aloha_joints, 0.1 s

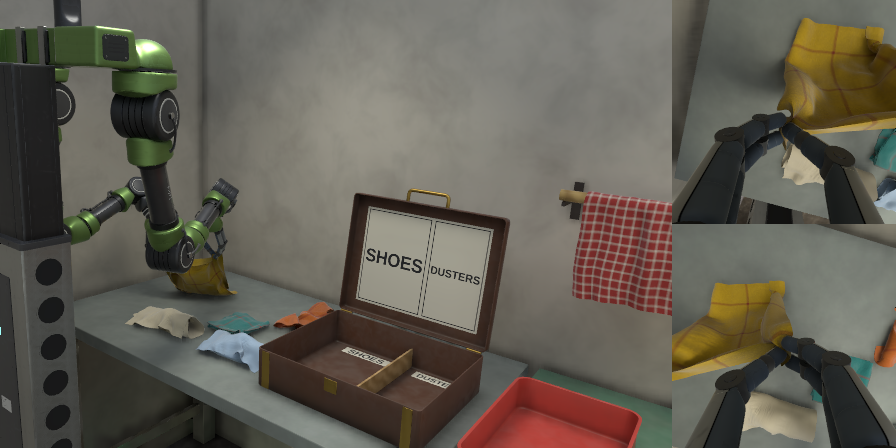R joints -22 10 104 37 -96 96, 520 18 972, 28 6 -96, 34 -94 4, 0, tips 0 -6 147, 12 6 148, -12 7 147. L joints 7 -9 120 40 -95 108, 439 192 941, 11 1 -99, 29 -96 3, 0, tips 0 6 146, 12 -6 147, -12 -7 146. Torso joints 704. Base. Camera -783 -1378 1532, 80 56 -23, 58 -81 5
[0.119, -0.149, 2.102, 0.694, -1.663, 1.878, 0.00, 0.000, 0.006, 0.146, 0.012, -0.006, 0.147, -0.012, -0.007, 0.146, -0.378, 0.177, 1.817, 0.652, -1.669, 1.670, 0.00, 0.000, -0.006, 0.147, 0.012, 0.006, 0.148, -0.012, 0.007, 0.147, 0.704, 0.000, 0.000, 0.000]

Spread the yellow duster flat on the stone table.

[0.128, -0.165, 2.181, 0.712, -1.705, 1.838, 0.00, 0.000, -0.009, 0.138, 0.012, 0.004, 0.141, -0.012, 0.004, 0.142, -0.393, 0.123, 1.934, 0.629, -1.660, 1.750, 0.00, 0.000, 0.012, 0.138, 0.012, -0.007, 0.142, -0.012, -0.005, 0.142, 0.704, 0.000, 0.000, 0.000]
